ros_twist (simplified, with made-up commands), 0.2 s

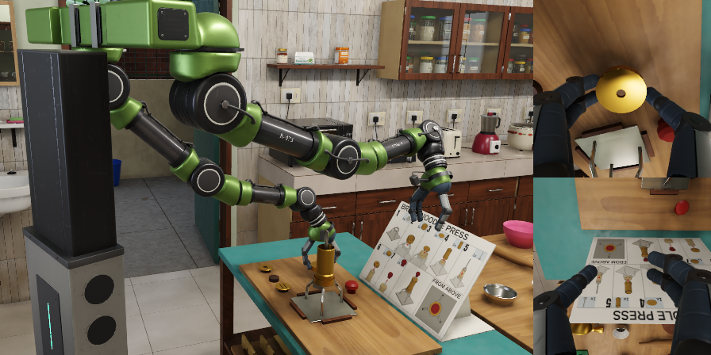R 725 -376 311, -12 4 -99, 28 96 1, 61, tips 0 -40 145, 12 39 146, -12 38 146. L 697 -23 69, 0 0 -100, 69 -73 0, 53, tips 0 35 145, 12 -35 147, -12 -35 147. Base. Camera -526 -1037 774, 67 70 -25, 73 -69 2

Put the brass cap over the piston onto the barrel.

right_twist: {linear: {x: -0.003, y: 0.001, z: 0.085}, angular: {x: 0.00, y: 0.00, z: 0.00}}
right_gripper: {position: 0.062}
right_thumb: {thumb_x: 0.000, thumb_y: 0.000, thumb_z: 0.000}
right_index: {index_x: 0.000, index_y: 0.000, index_z: 0.000}
right_middle: {middle_x: 0.000, middle_y: 0.000, middle_z: 0.000}
left_twist: {linear: {x: -0.002, y: 0.002, z: 0.090}, angular: {x: 0.00, y: 0.00, z: 0.00}}
left_gripper: {position: 0.038}
left_thumb: {thumb_x: 0.000, thumb_y: 0.000, thumb_z: 0.000}
left_index: {index_x: 0.000, index_y: 0.000, index_z: 0.000}
left_middle: {middle_x: 0.000, middle_y: 0.000, middle_z: 0.000}
cmd_vel: {linear: {x: 0.000, y: 0.000}, angular: {z: 0.00}}
